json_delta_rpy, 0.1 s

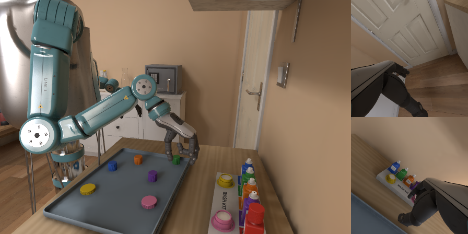R 334 -430 138, 0 -1 -100, 75 -66 1, 31, tips 14 15 124, 15 78 126, 6 44 74. L 335 369 44, 0 0 -100, -100 0 0, 96, tips 15 12 123, 21 -106 124, 4 -106 125. Base. Camera 111 -915 419, 37 89 -28, 93 -38 2

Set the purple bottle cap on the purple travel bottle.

{"right": {"position": {"x": -6.8, "y": 16.5, "z": -3.6}, "rotation": {"roll": -0.1, "pitch": -0.4, "yaw": 6.7}}}
